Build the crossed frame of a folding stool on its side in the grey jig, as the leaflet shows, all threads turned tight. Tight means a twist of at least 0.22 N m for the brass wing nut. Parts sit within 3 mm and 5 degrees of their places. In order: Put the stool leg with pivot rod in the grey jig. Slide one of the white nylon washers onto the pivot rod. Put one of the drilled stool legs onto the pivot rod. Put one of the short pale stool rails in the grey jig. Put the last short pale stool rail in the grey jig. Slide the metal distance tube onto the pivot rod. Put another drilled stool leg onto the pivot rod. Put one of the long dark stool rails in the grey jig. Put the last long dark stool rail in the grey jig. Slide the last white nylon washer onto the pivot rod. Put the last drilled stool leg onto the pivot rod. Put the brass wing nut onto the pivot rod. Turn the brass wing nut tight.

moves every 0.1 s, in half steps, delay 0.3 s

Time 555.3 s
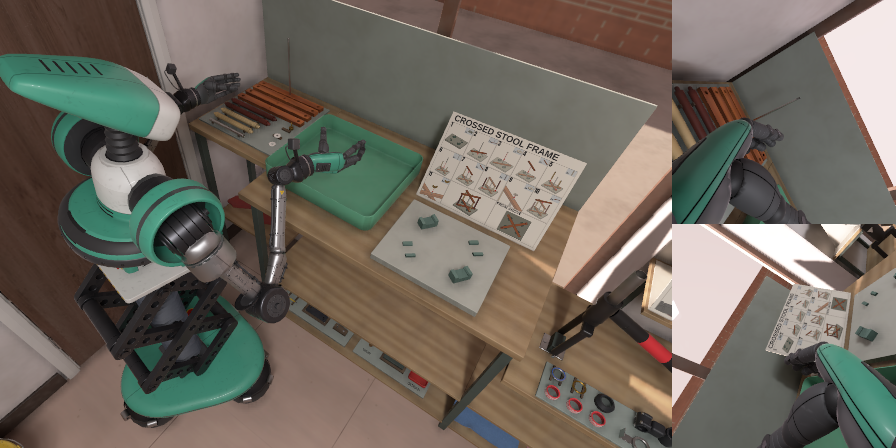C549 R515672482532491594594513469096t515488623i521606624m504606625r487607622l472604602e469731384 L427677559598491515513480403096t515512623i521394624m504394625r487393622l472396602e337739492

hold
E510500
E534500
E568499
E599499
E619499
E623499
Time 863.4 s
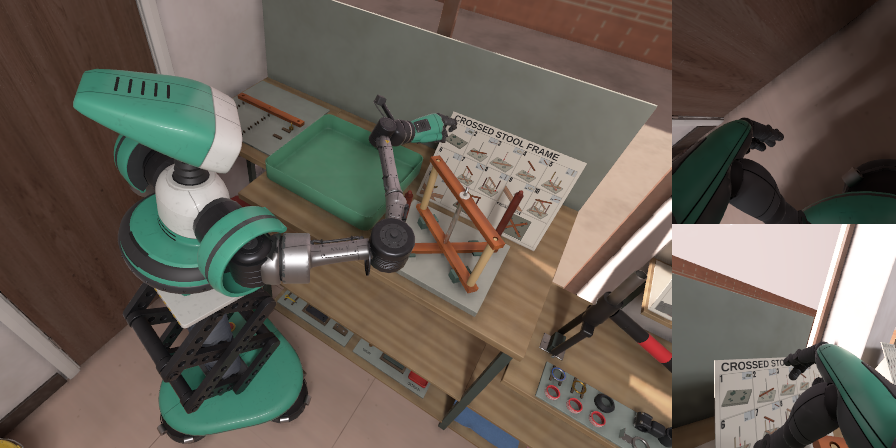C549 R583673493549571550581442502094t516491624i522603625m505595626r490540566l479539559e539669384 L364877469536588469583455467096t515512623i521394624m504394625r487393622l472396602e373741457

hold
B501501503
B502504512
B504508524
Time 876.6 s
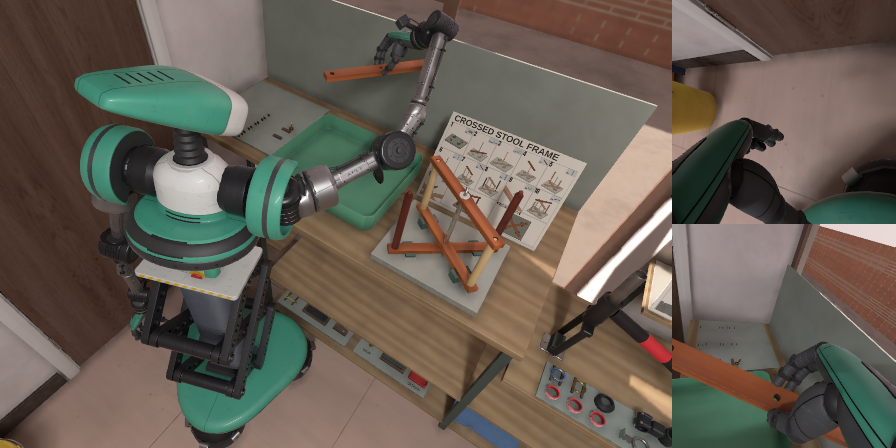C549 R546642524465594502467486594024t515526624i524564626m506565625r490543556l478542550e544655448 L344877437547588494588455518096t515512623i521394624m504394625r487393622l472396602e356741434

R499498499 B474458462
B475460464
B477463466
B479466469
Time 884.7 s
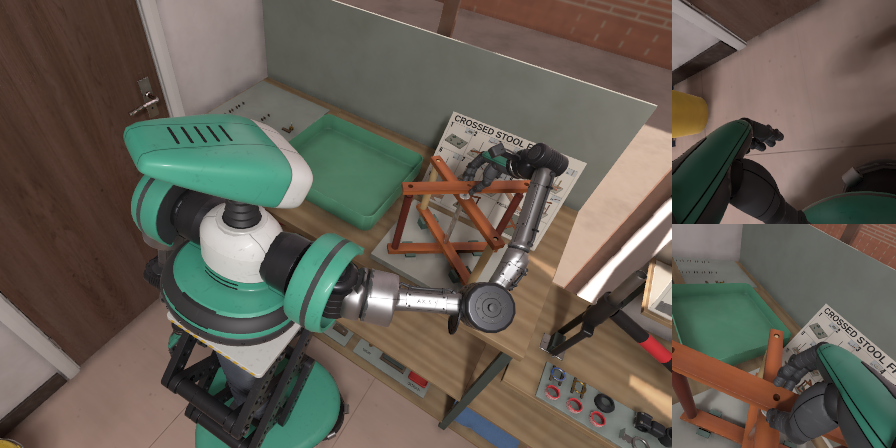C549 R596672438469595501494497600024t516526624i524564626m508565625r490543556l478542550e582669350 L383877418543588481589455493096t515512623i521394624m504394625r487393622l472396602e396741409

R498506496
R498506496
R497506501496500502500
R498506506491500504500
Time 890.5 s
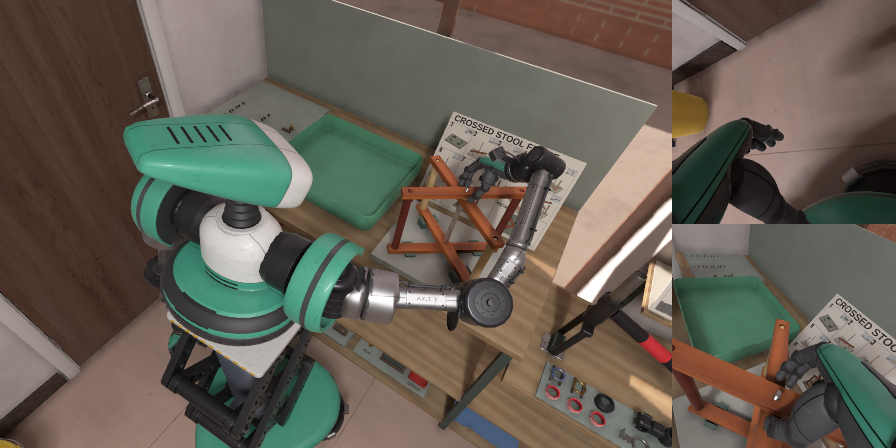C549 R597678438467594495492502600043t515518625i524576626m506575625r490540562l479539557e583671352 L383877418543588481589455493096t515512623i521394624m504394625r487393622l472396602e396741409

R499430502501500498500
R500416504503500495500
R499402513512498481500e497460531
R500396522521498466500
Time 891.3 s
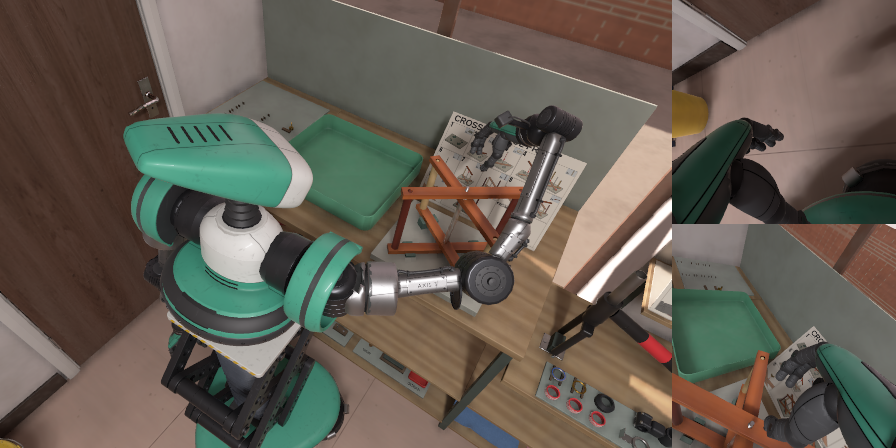C549 R598650442483598506491492599043t515518625i524576626m506575625r490540566l479539559e582662361 L383877418543588481589455493096t515512623i521394624m504394625r487393622l472396602e396741410

R502410530532500454500
R503418528530500457500e495478504
R503430525525500464500
R503442521522500469500
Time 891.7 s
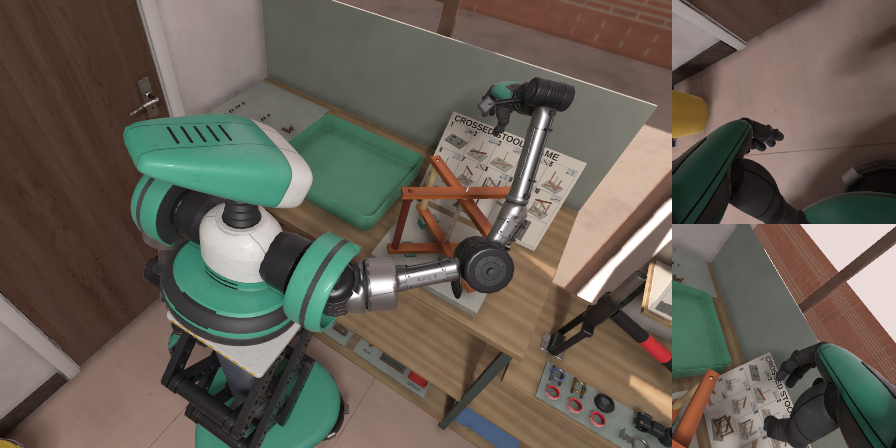C549 R600629450518594529484473595043t515518625i524576626m506575625r490540566l479539559e581656364 L383877418543588481589455493096t515512623i521394624m504394625r487393622l472396602e396741410

R501456517516500475500
R502466511512500481500
R501480506508500491500
hold
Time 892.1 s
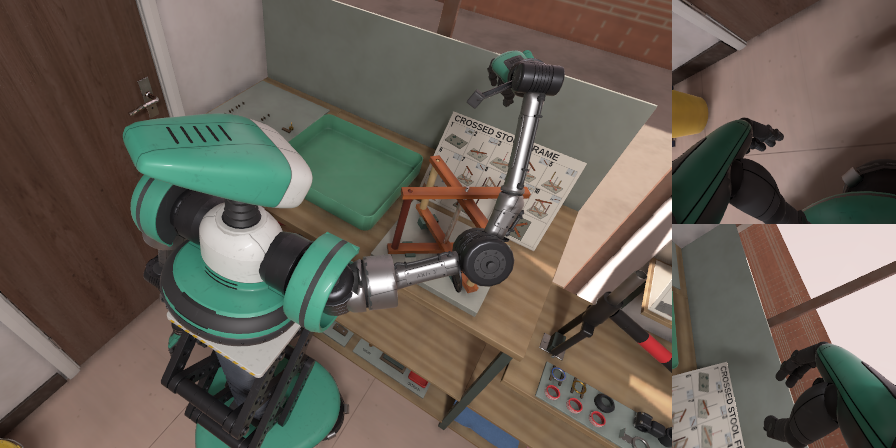C549 R601615456540580545475462589043t515518625i524576626m506575625r490540566l479539559e580652366 L383877418543588481589455493096t515512623i521394624m504394625r487393622l472396602e396741410

hold
hold
hold
hold
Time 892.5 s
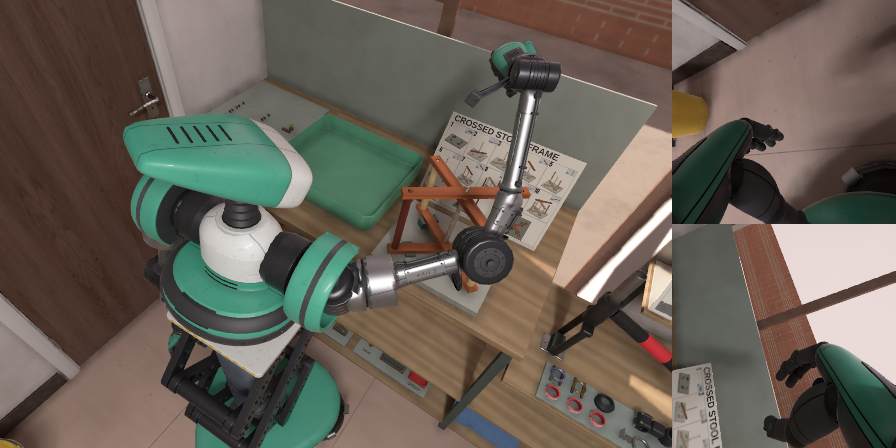C549 R601611457545575549473460587043t515518625i524576626m506575625r490540566l479539559e580651367 L383877418543588481589455493096t515512623i521394624m504394625r487393622l472396602e396741410

R502500501
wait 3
Ri499501500m500499500
Rt499493501i498509501m499491497
Rt499483501i495520501m499475479
R500500500t500475499i494523499m500470459
Rt500477497i494520496m501479458
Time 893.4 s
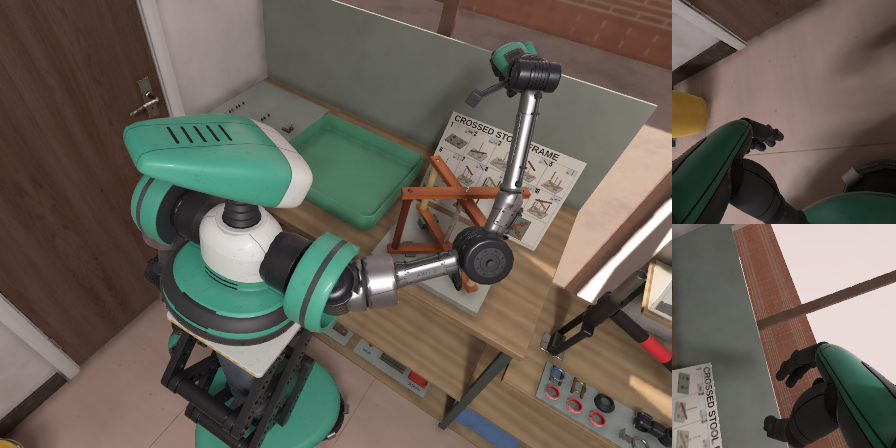C549 R602611458545575549473460587043t515518625i524576626m506575625r490540566l479539559e580651367 L383877418543588481589455493096t515512623i521394624m504394625r487393622l472396602e396741410

Ri496512497m501493475
Rm501500488
Rm500500495
Rm500500496
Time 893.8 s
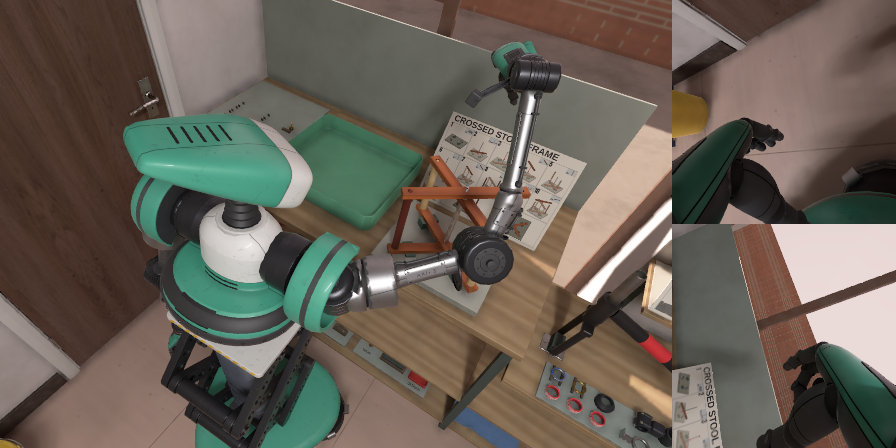C549 R602611458545575549473460587058t515498625i519597626m505546595r490540566l479539559e580651367 L383877418543588481589455493096t515512623i521394624m504394625r487393622l472396602e396741410

hold
hold
B502503505
B507510515
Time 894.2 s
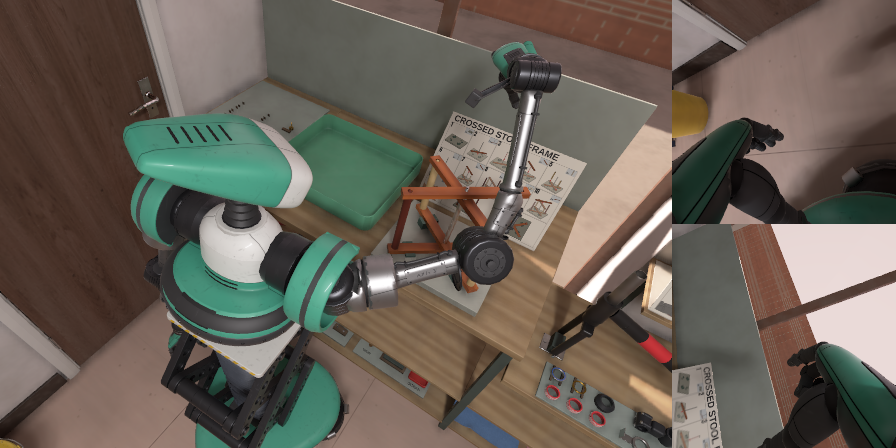C549 R602611458545575549473460587072t515488623i516606624m506544576r490540566l479539559e580651367 L383877418543588481589455493096t515512623i521394624m504394625r487393622l472396602e396741410

B513519528
R493500514498500499500 B519527540
B524534551
B527541560
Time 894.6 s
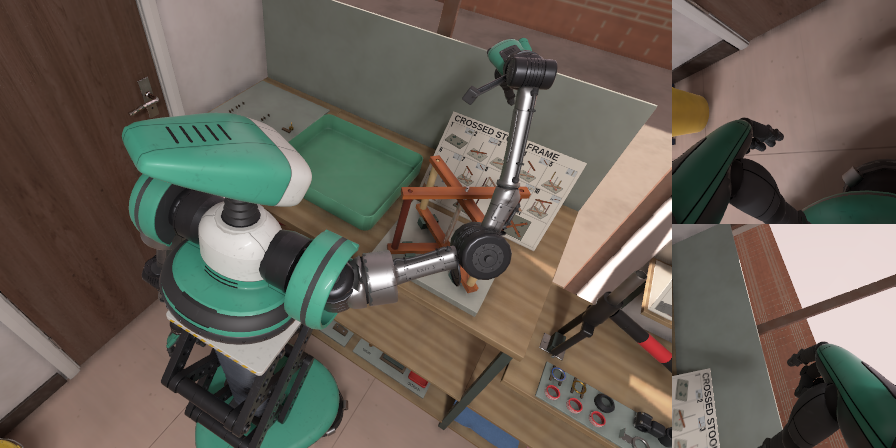C549 R599611463543575550470459586072t515488623i516606624m506544575r490540566l479539559e579651371 L381877419543588483589455496096t515512623i521394624m504394625r487393622l472396602e395741411

B530546567
B532550573
B533552577
B534553578
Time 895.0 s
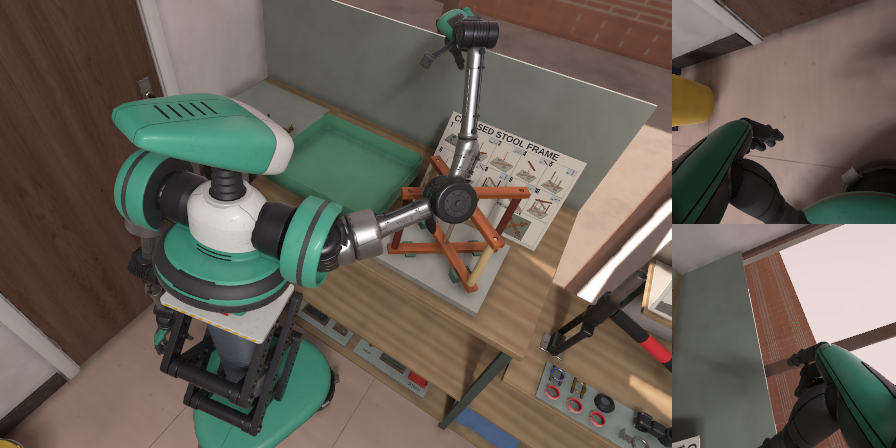C549 R578612498536575555459460582072t515488623i516606624m506544575r490540566l479539559e571651404 L369877423545588489589455508096t515512623i521394624m504394625r487393622l472396602e383741417

B533552576
B532550572
B529545567
B526539559
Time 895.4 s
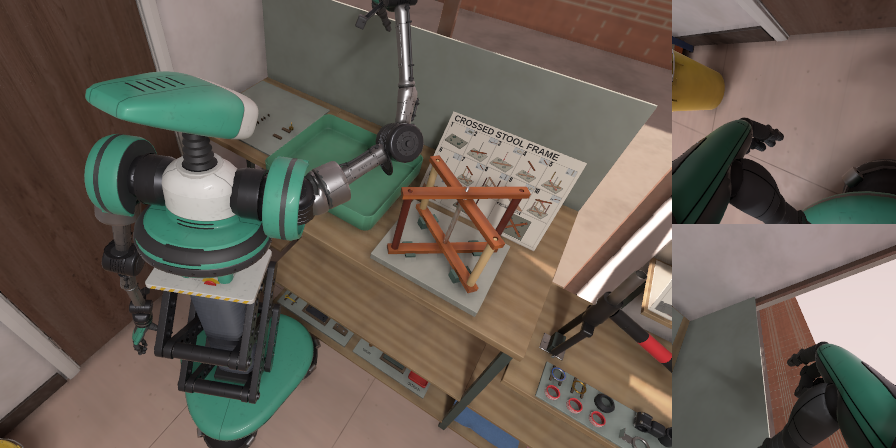C549 R528611550521575562440460569072t515488623i516606624m506544575r490540566l479539559e549651452 L345877425547588500584455530096t515512623i521394624m504394625r487393622l472396602e363741422

B522533550
B518526538
B512517526
B506508513
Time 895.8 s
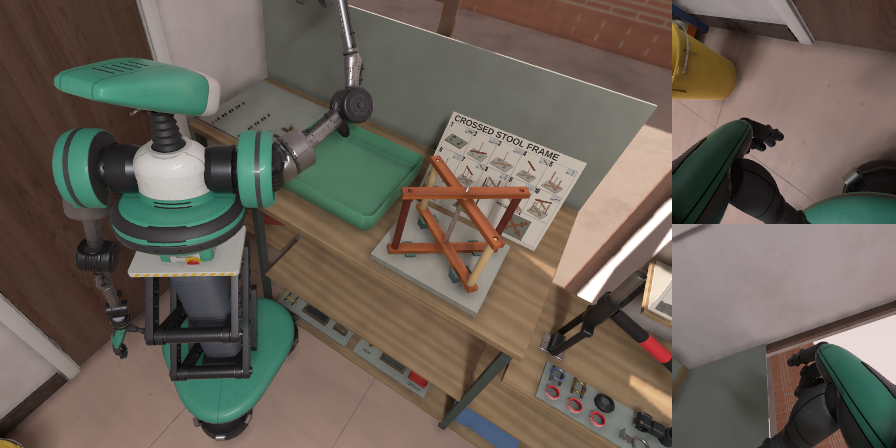C549 R483611580509575565428460557072t515488623i516606624m506544575r490540566l479539559e520651489 L327878423546588509577455545096t515512623i521394624m504394625r487393622l472396602e344741423

hold
hold
hold
hold
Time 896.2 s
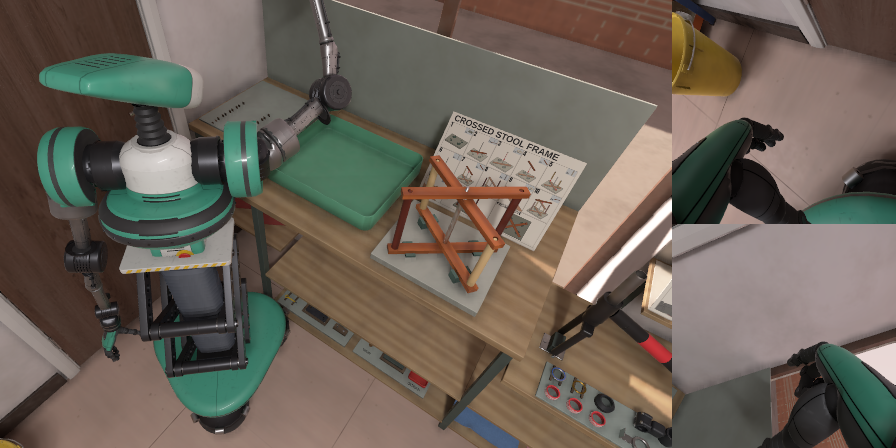C549 R466611588505575566424460552072t515488623i516606624m506544575r490540566l479539559e507651503 L321878421546588512574455550096t515512623i521394624m504394625r487393622l472396602e336741422

hold
hold
hold
hold
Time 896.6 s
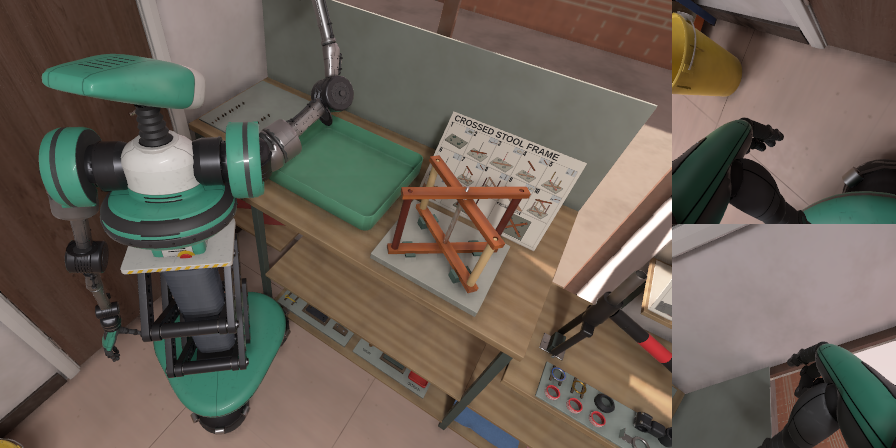C549 R467611588505575566424460552072t515488623i516606624m506544575r490540566l479539559e507651503 L321877421545588512574455550096t515512623i521394624m504394625r487393622l472396602e336741422

hold
hold
hold
hold
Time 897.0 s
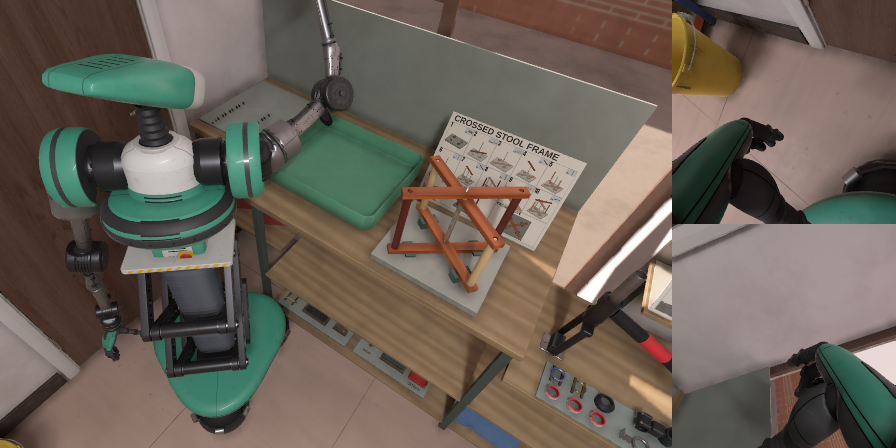C549 R468611587505575566424460552072t515488623i516606624m506544575r490540566l479539559e507651503 L321877421545588512574455550096t515512623i521394624m504394625r487393622l472396602e337741422

hold
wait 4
R502524499496498499500t500509502i499492502
R503550501491496499500t500514502i499486502
R505572502487494498500t501515499i500483498
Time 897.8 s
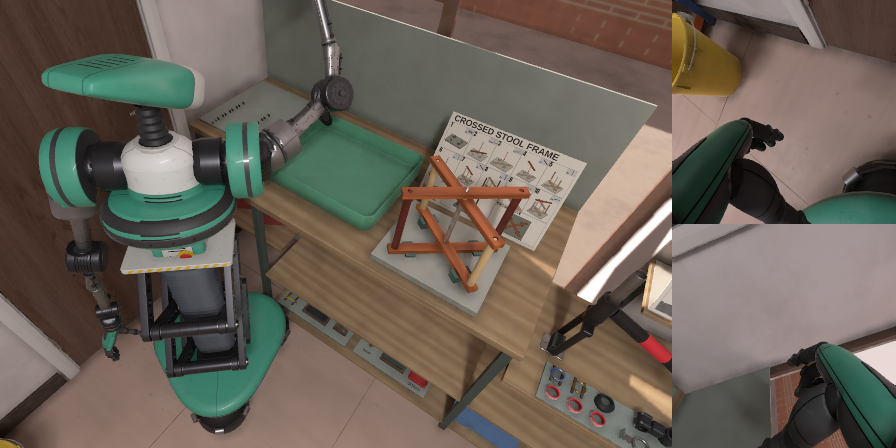C549 R468611588505575566424460552072t515488623i516606624m506544575r490540566l479539559e507651503 L321877421545588512574455550096t515512623i521394624m504394625r487393622l472396602e337741422

R503586503483492500500t500512494i500488494
R504602505480492498500t500511488i500490487
R504614505478490499500t501511485i501489485
R505622502476490498500t501510488i501489489e524534477
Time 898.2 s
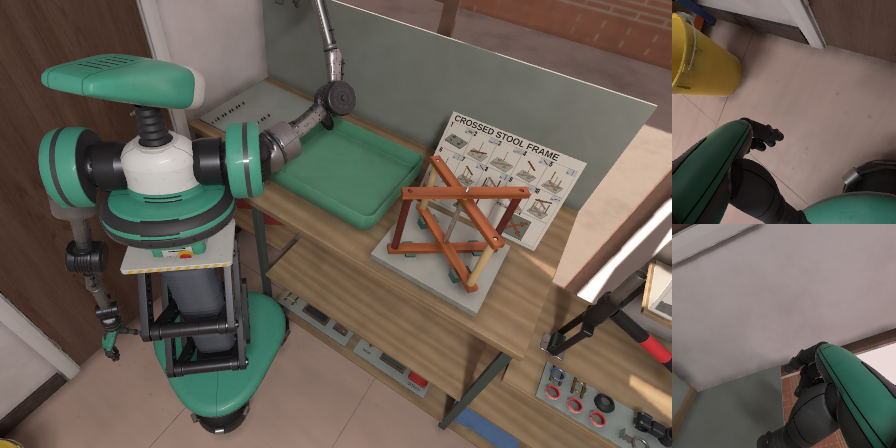C549 R468618587504578563423462552056t515498625i515595626m506544575r490540566l479539559e509656502 L321877421545588512574455550096t515512623i521394624m504394625r487393622l472396602e336741422

R506624504476490498500t501512493i501490495
R506624504476490498500t501510497i501491499
R504626505476490498500t501505499i501494500
R504624505476490498500
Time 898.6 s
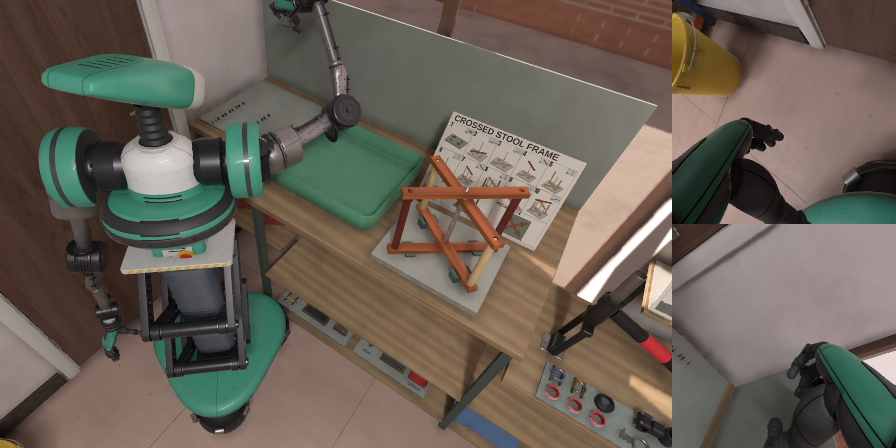C549 R469645588501587549419472551030t516515609i516577609m506544575r490540566l479539559e515664498 L321877421545588512574455550096t515512623i521394624m504394625r487393622l472396602e336741423

R504624505476490498500
R504624505476490498500e500522500
R503626503477490500500
R505624502477490500500t500499500
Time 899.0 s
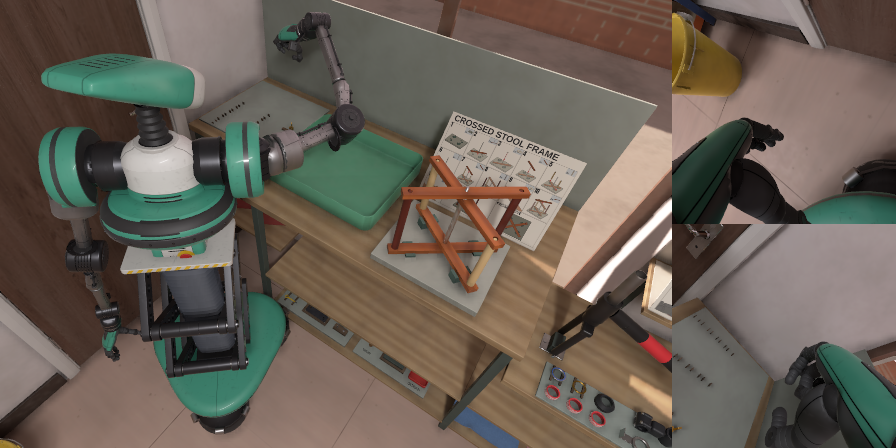C549 R470669588500594535415482550018t517524607i517569608m506544575r490540566l479539559e517671495 L321877421545588512574455550096t515512623i521394624m504394625r487393622l472396602e336741423

R504624505478490497500t499499499i500496498m500500499r500501499
R504618505480490496500t499498500i500500499m500500499r500501500
R501610504482492498500t500503500m500499500
R503594501485494499500t500505499i500497499m500500499r500500499l500500499
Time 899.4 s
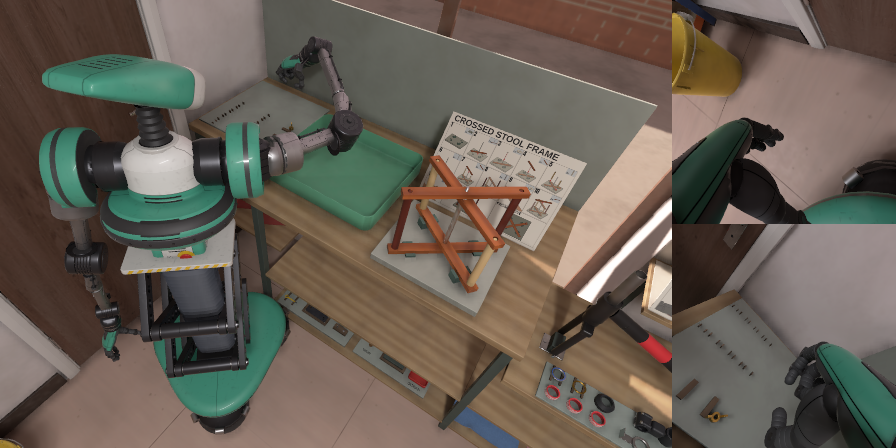C549 R470696588499598518411491545018t517523607i517568608m506544575r490540566l479539559e516677496 L321877421545588512574455550096t515512623i521394624m504394625r487393622l472396602e337741421

R503580501491496499500t501501500i500501501m500500501r499500500l501500500e487516511
R500560500496498499500t500501500i500499500
R500544500i500502501m500500501r500500501l500500501
R500526500t500501500
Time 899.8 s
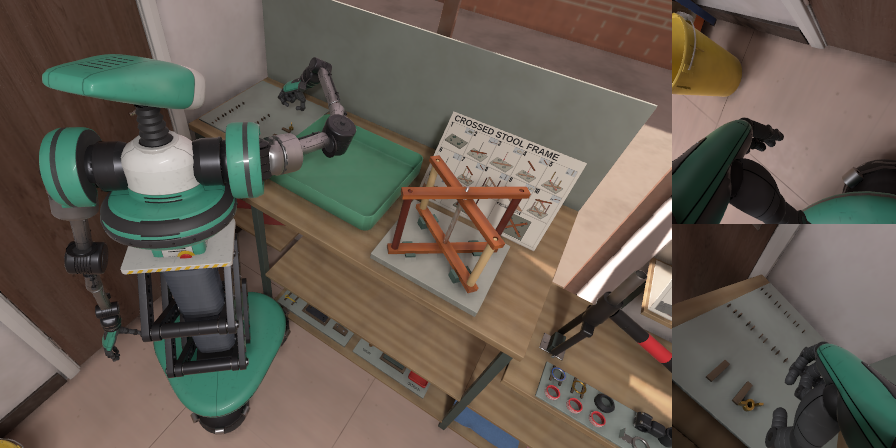C549 R471721588500600503408498540017t517523606i517568607m506543574r491541566l479539559e512683500 L321877421545588512574455550096t515512623i521394624m504394625r487393622l472396602e337741421

R500508500
hold
hold
hold
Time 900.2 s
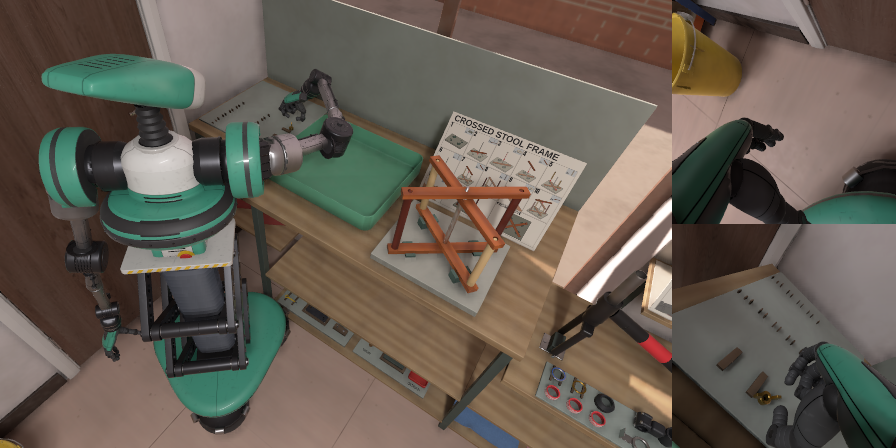C549 R471733588500600499408500539015t517525606i517567608m506543574r490540566l479539560e510686500 L322877421545588512574455550096t515512623i521394624m504394625r487393622l472396602e337741422

hold
R496516499499502498500
R493532498501504497500
R493538498502504499500
R497530499500504500500
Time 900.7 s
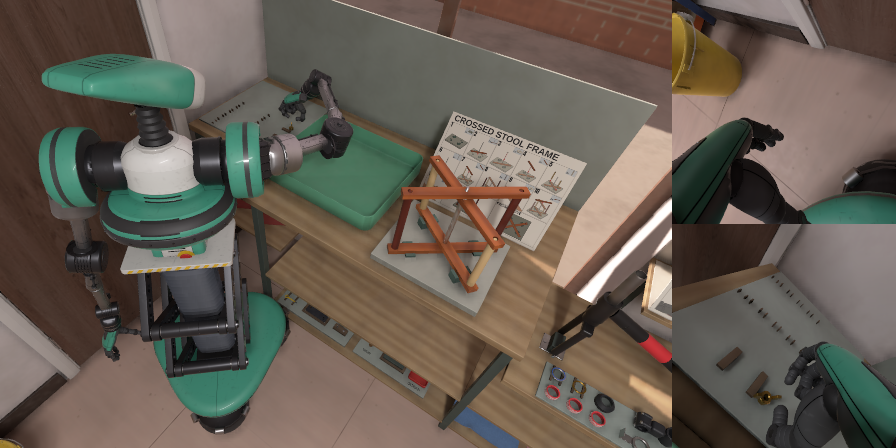C549 R471733588500600500408500539015t517526606i518568608m506543574r490540566l478539560e511686500 L321877421545588512574455550096t515512623i521394624m504394625r487393622l472396602e337741422

R497526499
R500522500
R500518500
R500512500
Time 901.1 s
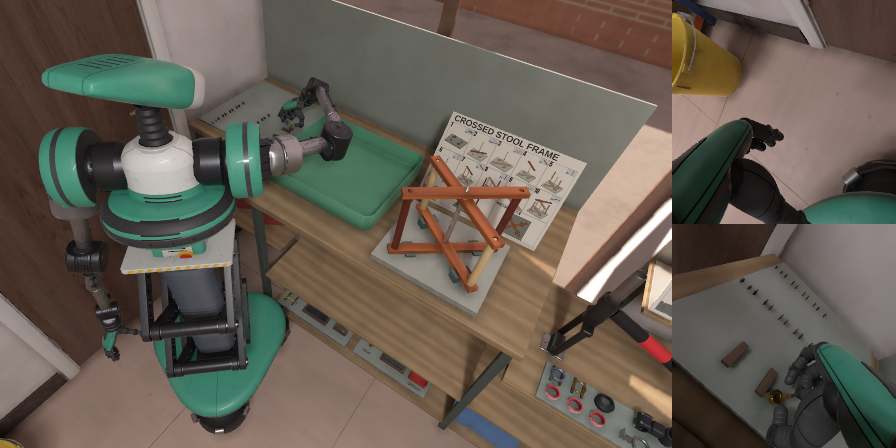C549 R470740587501600500409501541015t517526606i518568608m506543574r490540566l478539560e511688500 L321877421545588512574455550096t515512623i521394624m504394625r487393622l472396602e337741422

R500506500
hold
hold
Rt500505500i500495500
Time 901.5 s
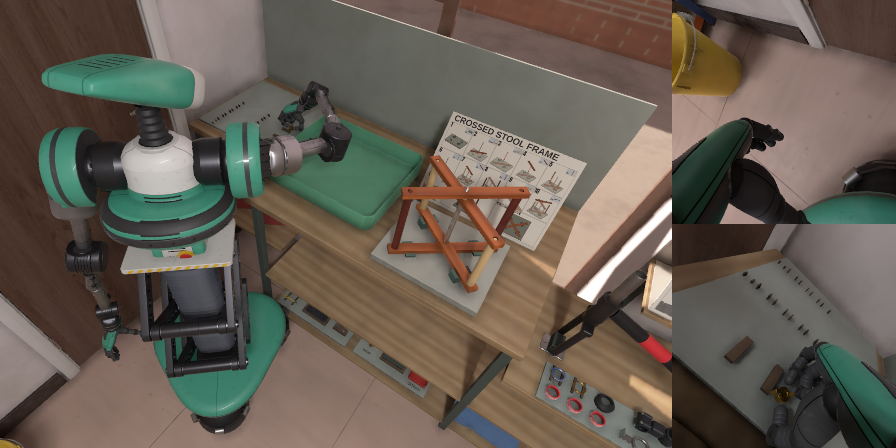C549 R470744588500600500409501542015t517526606i518568608m506543574r490540566l478539560e510689500 L321877421545588512574455550096t515512623i521394624m504394625r487393622l472396602e337741422

R500500500
R500498500i500495500
R500496500t501502500i501495500
Ri501495500
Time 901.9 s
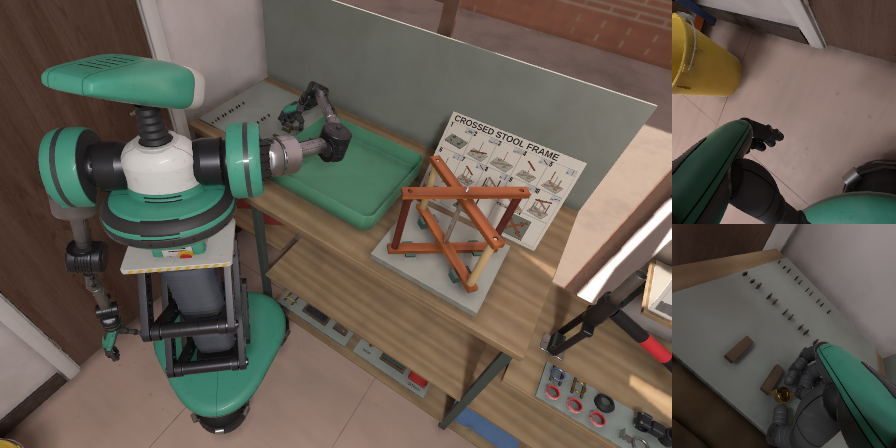C549 R470744588500600500409501542012t517528606i517566608m506543574r490540566l478539560e510689500 L321877421545588512574455550096t515512623i521394624m504394625r487393622l472396602e337741422

R500496500t501502500i501495500
Rt500503500
R500496500t500501499i500498498r500500499
Rt500503498i500496497m500500497r500500497l501500498
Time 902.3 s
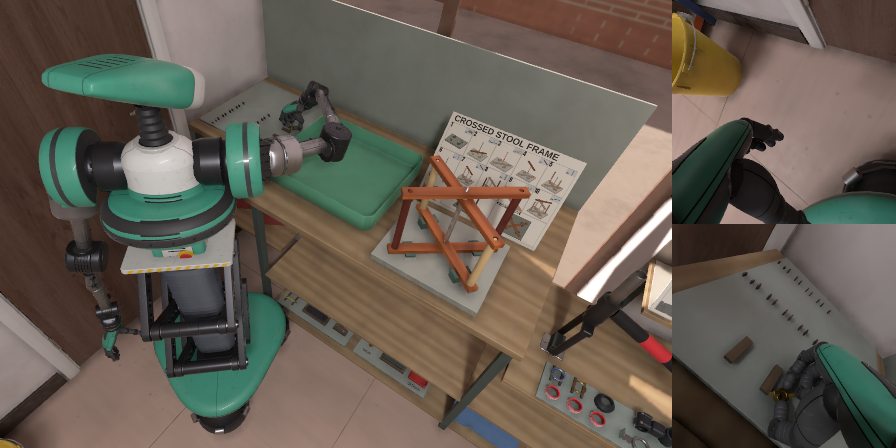C549 R470744588501600500409501541006t518531606i518560608m506543574r490540566l478539560e510689500 L321877421545588512574455550096t515512623i521394624m504394625r487393622l472396602e337741422

Rt500502498l501500497
Rt500505498i501495498m500500497r500500497
Ri501494498m500500497r500500497l500500498
Rt500505497i501493497m500500497l500500498
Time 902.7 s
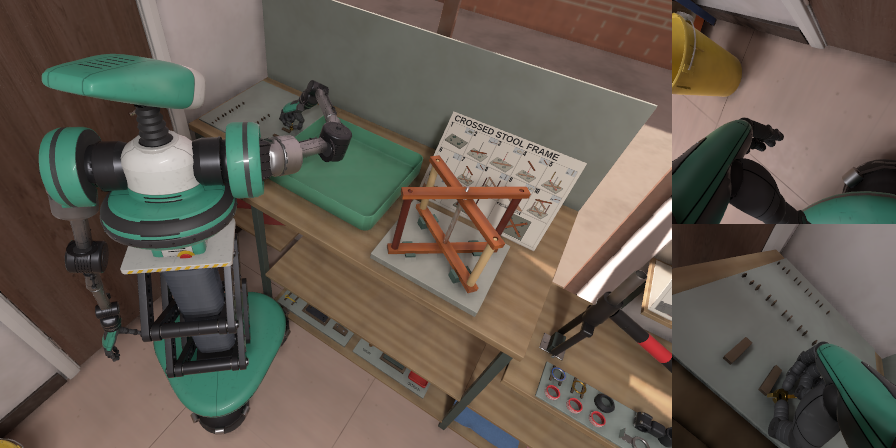C549 R470743588501600500409501541005t518532606i518559608m506543573r490540565l479539559e510689500 L321877421545588512574455550096t515512623i521394624m504394625r487393622l472396602e337741422

Rt500506497m500500497r500500497l500501498
hold
R500488500t501507496i502491495m500500497r500501498l500501498
R498466501
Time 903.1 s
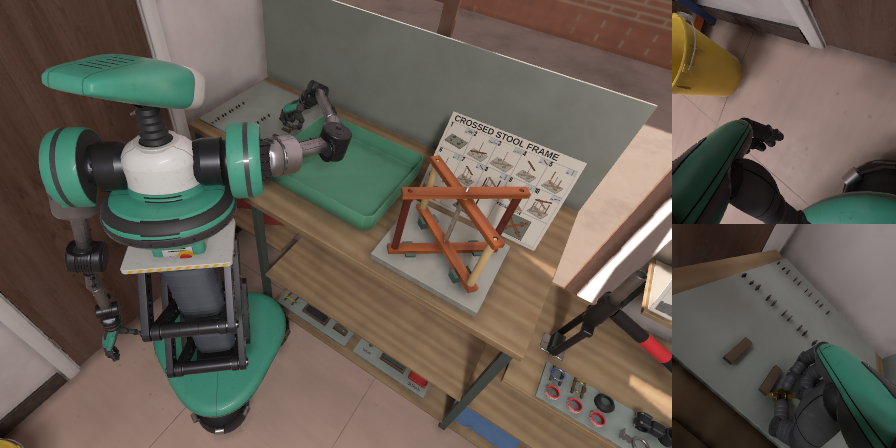C549 R470743588501600500409501542004t518532607i518559608m506543569r490540561l479539556e510689500 L321877421545588512574455550096t515512623i521394624m504394625r487393622l472396602e337741422

R497444499t501509495i502489495m500500497r499501498l500501498
R497428492500498500500
R502418480501494502500
R506412462501490502500t500510495i502489494m500501498r500501498l500501498
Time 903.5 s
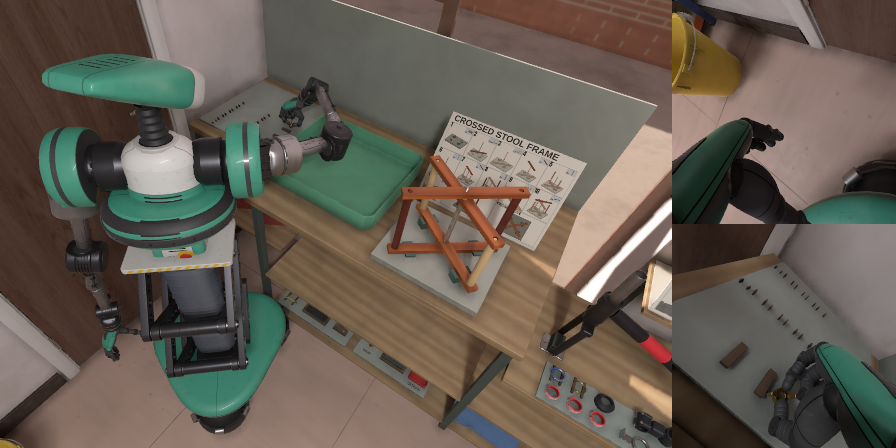C549 R470738588501600500409501542004t518532607i518559608m506543566r491541559l479540554e510688500 L321877421545588512574455550096t515512623i521394624m504394625r487393622l472396602e337741422

R511410445499488503500
R513410439499486503500
R512412437497484503500
R510414437496484501500e522468471
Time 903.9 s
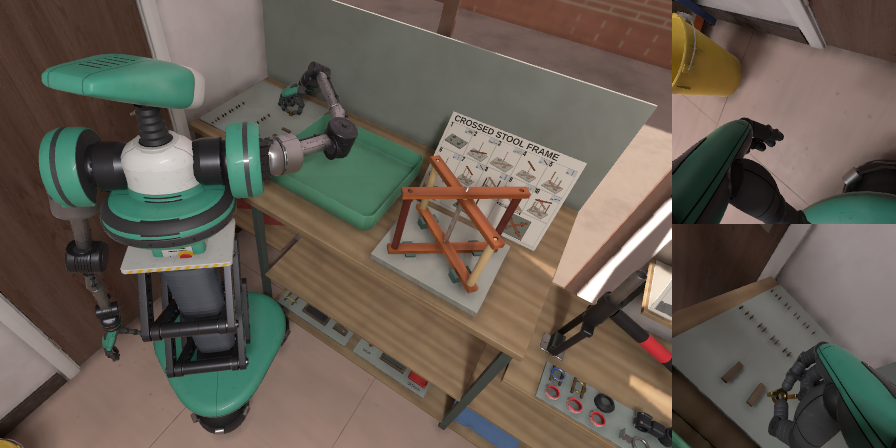C549 R470723584500600500408500538004t518532607i518559609m506544564r490542558l478541552e514683497 L321877421545588512574455550096t515512623i521394624m504394625r487393622l472396602e337741422

R510414437496484501500
R510414437497484503500
R511420441497484503500
R510428448499486503500
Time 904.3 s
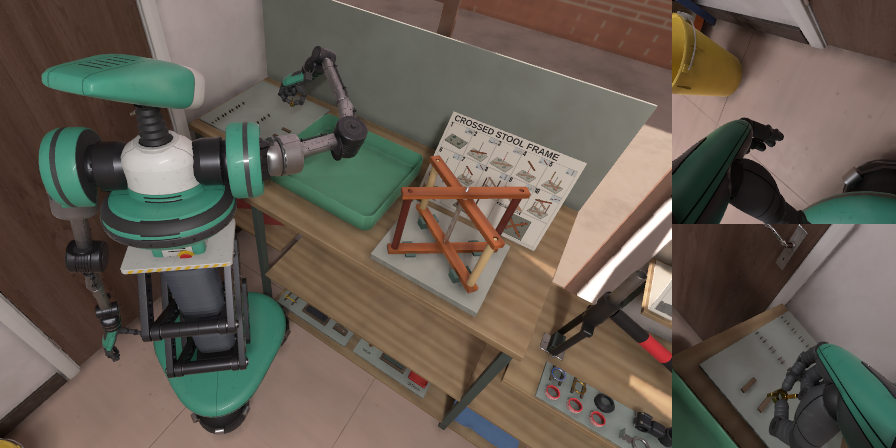C549 R473705570499600500404499528004t517532607i518559609m506544563r490542556l478542551e520677490 L322877421545588512574455550096t515512623i521394624m504394625r487393622l472396602e336741423

R506442458499490503500
R506456468498492501500
R505472479498494501500
R501486491
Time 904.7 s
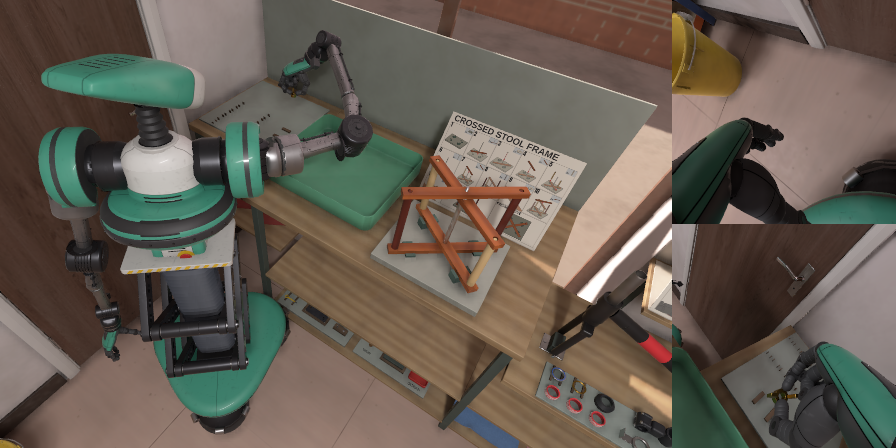C549 R475686557498600499401498517004t517532607i518559609m506544563r490542556l478542551e523673485 L321877421545588512574455550096t515512623i521394624m504394625r487393622l472396602e336741423

R499496498
hold
hold
R500496500 L500496500e502496495
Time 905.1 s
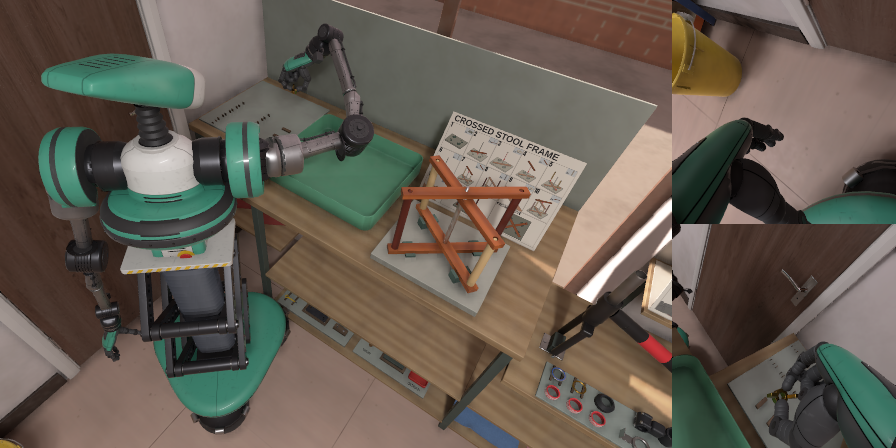C549 R476681553497600498401498514004t517532607i518559609m506544563r490542556l478542551e523671484 L321877421545588512574455550096t515512623i521394624m504394625r487393622l472396602e336741423

R499484498e497492503 L501486502e505488496
R501468497e493484505 L499472504e504472501
R501454496e490476508 L501458504502500499500e507460489
R499446498e487474513 L503446501e515452465
R499450498e487472511 L502448499e515452469
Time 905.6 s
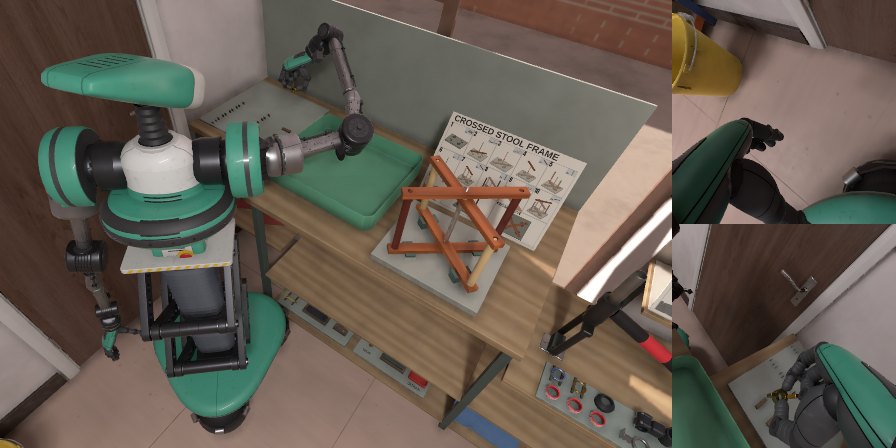C549 R476680553497600498401498514004t517532607i518559609m506544563r490542556l478542551e523671485 L321876421545588512574455550096t515512623i521394624m504394625r487393622l472396602e337740422

R500458500e490470508 L500454500e507458489
R499462503e491470505 L502460499e501460504
R498462501e491468503 L502460499e500460506
R500460500e491468505 L500458500e503458501
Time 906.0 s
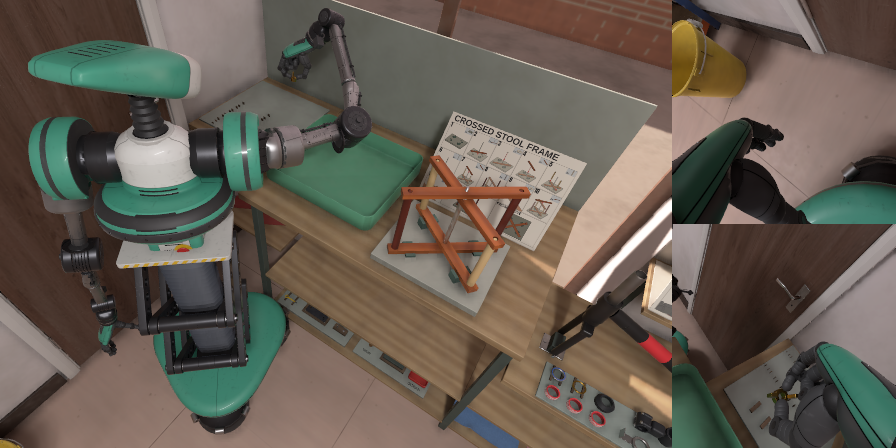C549 R476669553497600498401497514004t517532607i518559609m506544563r490542556l478542551e521665487 L321866422545588513574455550096t515512623i521394624m504394625r487393622l472396602e339731417

R500458500e489468506 L499456498e503458497
R498460501e489468506 L501458496e499458504
R498460501e487470506 L501458497e501458502
R499464503e487472506 L501460497e501460508
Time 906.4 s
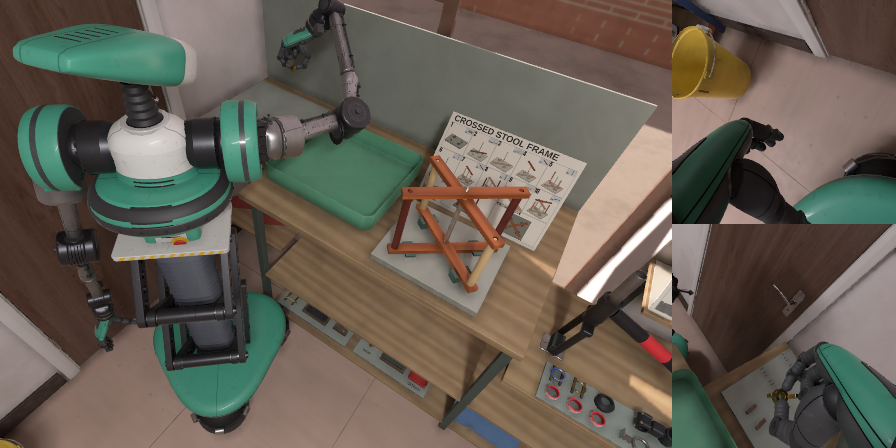C549 R476660553497600498401498514004t517532607i518559609m506544563r490542556l478542551e519659488 L321857422546588513574455550096t515512623i521394624m504394625r487393622l472396602e340722417

R501476502e491476503 L501470496498500501500e475462557
Re492490503 L502484499e467476571
R499498503497498499500 Le481490538
R498502501
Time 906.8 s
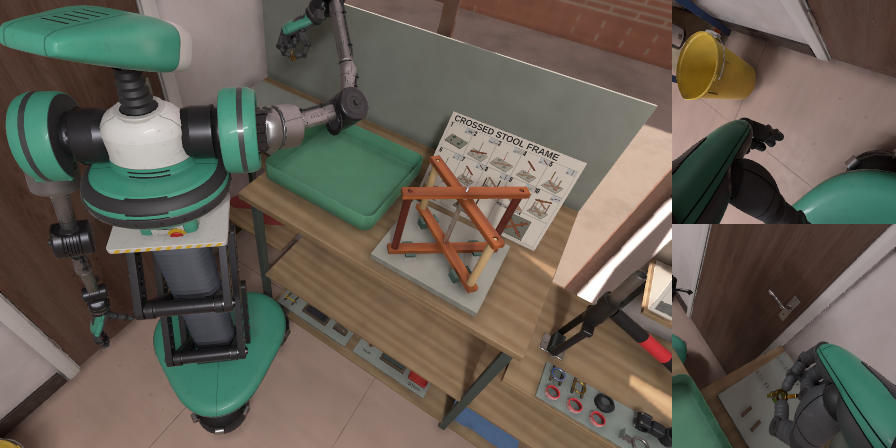C549 R476652553497600498401498514004t517532607i518559609m506544563r490542556l478542551e516652489 L321848421545588513574455550096t515512623i521394624m504394625r487393622l472396602e340713417

R500496500500500500500
R501496497
hold
Re508488493
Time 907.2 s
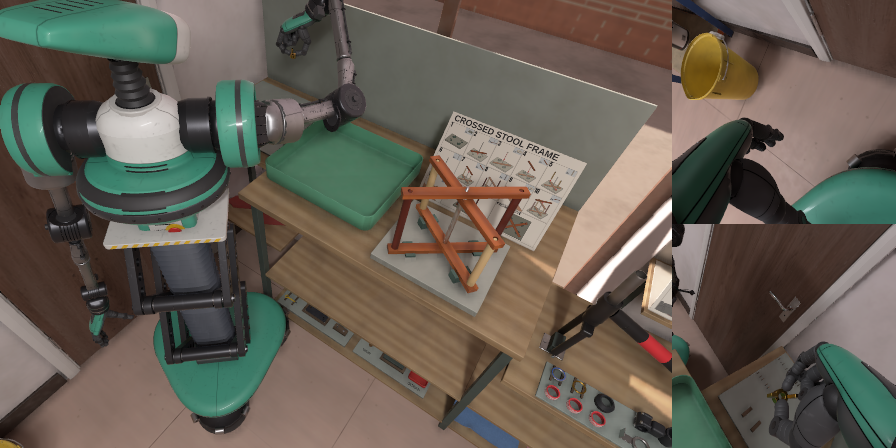C549 R476651554498600497401498513004t517532607i518559609m506544563r490542556l478542551e515651490 L322846421545588512574455550096t515512623i521394624m504394625r487393622l472396602e336710426

Re518472485
R500496500e521464480
R500496500e519464481
Re515466482
